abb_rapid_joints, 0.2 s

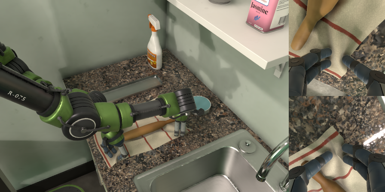R joints 1 29 52 38 -64 109, 670 -173 17, 0 0 -100, -53 -85 0, 17, tips 0 -16 146, 12 17 147, -12 17 147. L joints -50 8 84 10 -52 165, 395 -172 17, 0 0 -100, 48 -88 1, 18, tips 0 18 146, 12 -17 147, -12 -17 146. Torso joints 803. Camera 262 -746 837, 30 67 -67, 90 -43 -3
T_ROB_R: MoveAbsJ [1.1,29.4,52.5,37.7,-64.1,109.4], vmax, fine, tool0;
T_ROB_R: g_MoveTo 16.5;
T_ROB_R: Set_thumb [0.0,-16.3,145.6];
T_ROB_R: Set_index [11.5,17.3,147.0];
T_ROB_R: Set_middle [-11.5,17.3,147.0];
T_ROB_L: MoveAbsJ [-49.7,7.8,83.9,9.6,-52.2,164.9], vmax, fine, tool0;
T_ROB_L: g_MoveTo 18.3;
T_ROB_L: Set_thumb [0.0,18.2,145.7];
T_ROB_L: Set_index [11.5,-17.4,146.5];
T_ROB_L: Set_middle [-11.5,-17.0,146.5];
Set_torso [802.8];

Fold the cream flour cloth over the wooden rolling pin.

T_ROB_R: MoveAbsJ [0.7,28.6,53.4,37.7,-64.0,109.8], vmax, fine, tool0;
T_ROB_R: g_MoveTo 6.6;
T_ROB_R: Set_thumb [0.0,-11.3,145.6];
T_ROB_R: Set_index [11.5,11.3,147.0];
T_ROB_R: Set_middle [-11.5,11.3,147.0];
T_ROB_L: MoveAbsJ [-48.8,7.6,83.7,10.2,-52.5,163.9], vmax, fine, tool0;
T_ROB_L: g_MoveTo 8.9;
T_ROB_L: Set_thumb [0.0,12.2,145.7];
T_ROB_L: Set_index [11.5,-12.4,146.5];
T_ROB_L: Set_middle [-11.5,-12.0,146.5];
